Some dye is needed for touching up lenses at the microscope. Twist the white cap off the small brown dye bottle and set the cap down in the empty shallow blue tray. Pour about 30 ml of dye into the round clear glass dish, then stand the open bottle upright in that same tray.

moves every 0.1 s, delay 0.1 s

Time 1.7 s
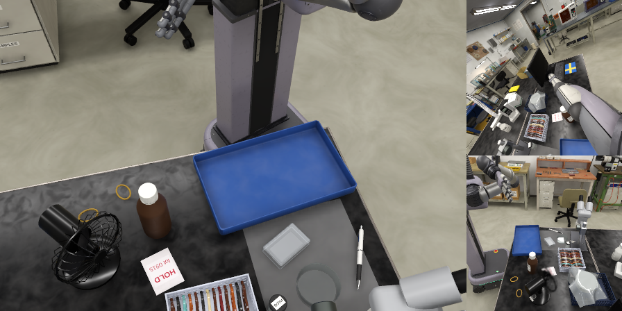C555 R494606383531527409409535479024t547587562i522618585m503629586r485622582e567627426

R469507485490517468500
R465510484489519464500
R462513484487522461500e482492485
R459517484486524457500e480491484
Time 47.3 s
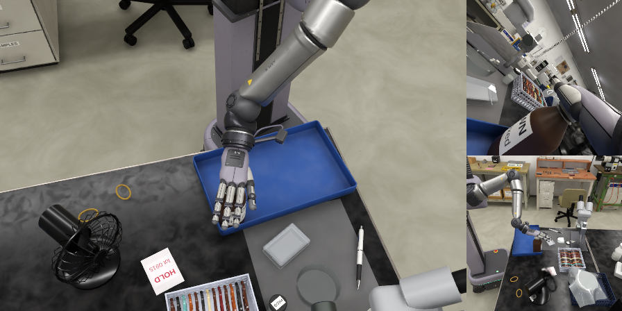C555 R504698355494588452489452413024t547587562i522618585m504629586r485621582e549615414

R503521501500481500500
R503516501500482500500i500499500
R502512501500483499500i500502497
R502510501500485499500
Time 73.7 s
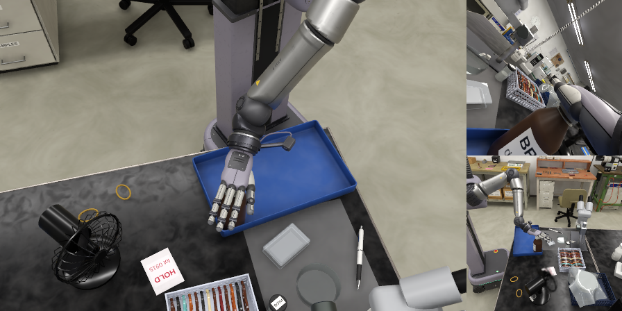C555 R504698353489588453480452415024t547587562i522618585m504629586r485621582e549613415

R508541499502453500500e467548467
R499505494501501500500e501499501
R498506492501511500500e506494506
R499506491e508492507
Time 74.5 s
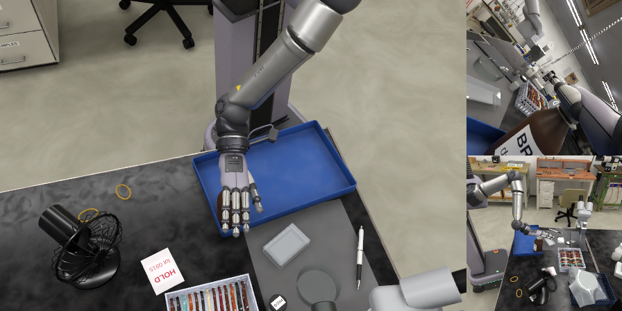C555 R505697352500587451503451413024t547587562i522618585m504629586r485621582e544614412

R500506499i500499500
R500505500i501502497
R500504500
R500503500
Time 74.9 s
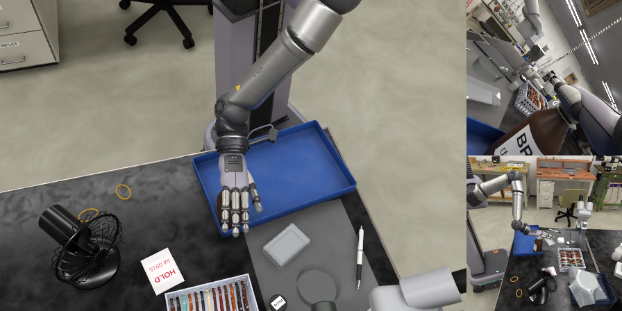C555 R505697352500587451503451413023t547587562i522617586m504629586r485621582e544614412

R500502500
R500501500
R501500500
hold
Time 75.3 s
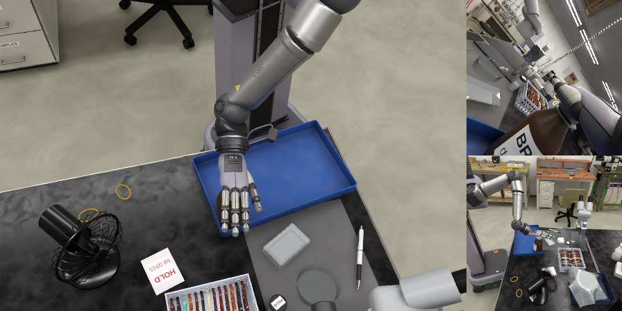C555 R505697352500587451503451413024t547587562i522618585m504629586r485621582e544613412

R501499501
R500497501
R500493502500502500500
R500489503500504499500
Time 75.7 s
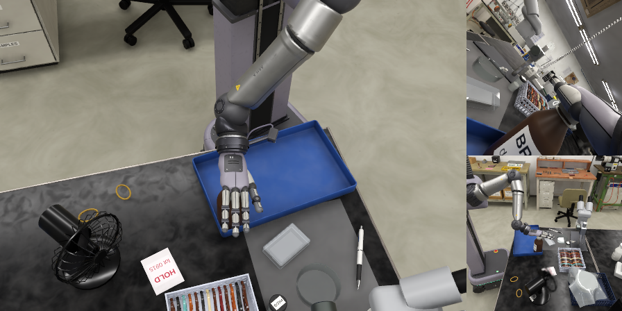C555 R505697351500587451503451413024t547587562i522618585m504629586r485621582e544613412

R500487504501510499500
R498486505501518499500i500499500
R497489506501525499500i500502497
R496492505501530499500i500503496
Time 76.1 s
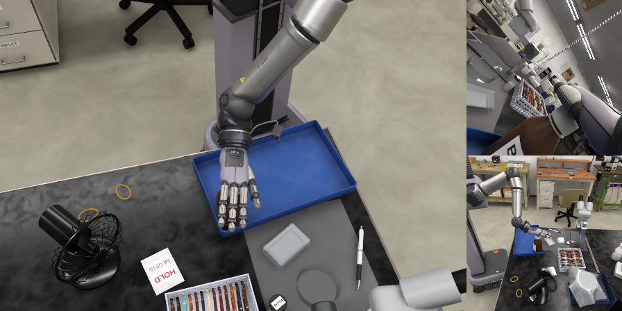C555 R505693352496588452494452412024t547587562i522617585m504629586r485621582e547609416

R497496504501528499500
R498499502501522500500e520504514
R499500502500514500500
R499500501
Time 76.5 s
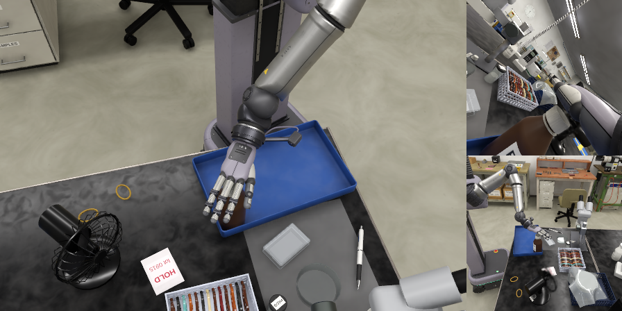C555 R503691354482588457466453419024t547587562i522618585m504629586r485621582e555608423

hold
Ri500499500
Ri500502497
hold
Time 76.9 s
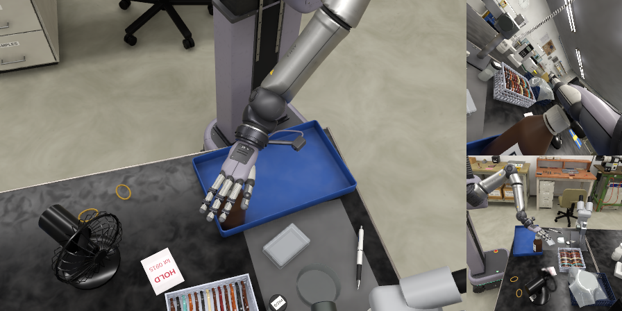C555 R503691354480588458461453421024t547587562i522618585m504629586r485621582e556609423

R500501501
R500504501
R500509501
R500514500
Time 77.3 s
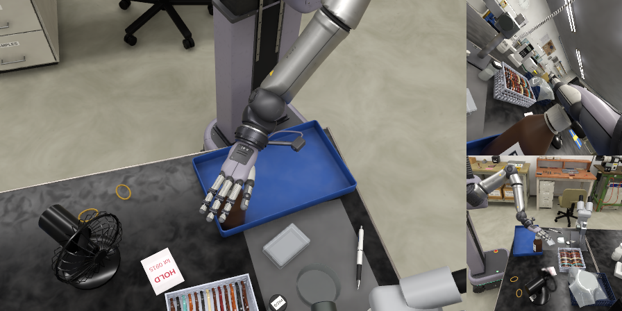C555 R502692354480588458461453421024t547587562i522618585m504629586r485621582e556609423

R500516500
R500516499
R500515500
R500513499
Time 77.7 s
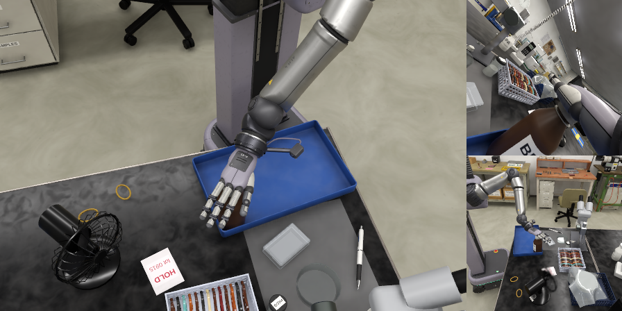C555 R502697353480588457461453421024t547587562i522618585m504629586r485621582e557613421

R500515499
R500516499
R501518499
R501519498501498500500i500499500
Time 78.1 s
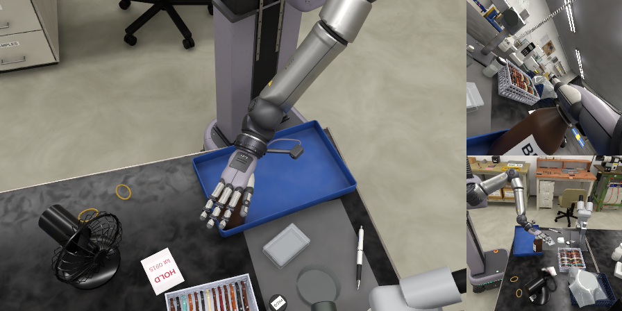C555 R502697353480588457461452421024t547587562i522618585m504629586r485621582e556615420

R502519498501494500500i501502497
R502519498501488501500
R503519498501483501500
R504519498501480501500i500503496
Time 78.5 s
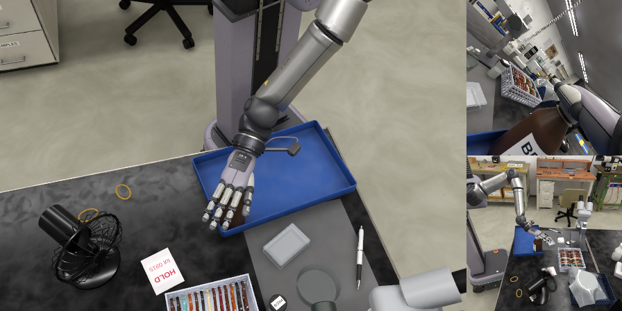C555 R503698353483588455468452418024t547587562i522618585m504629586r485621582e554614418

R505519498501478500500
R505519498501476500500
R504520499501478500500
R503520500501483500500
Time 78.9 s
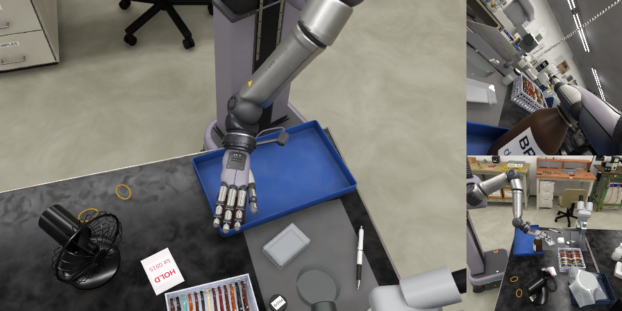C555 R505697353494588453490452413024t547587562i522618585m504629586r485621582e548613414

R502520500501489499500
R502520498
hold
hold
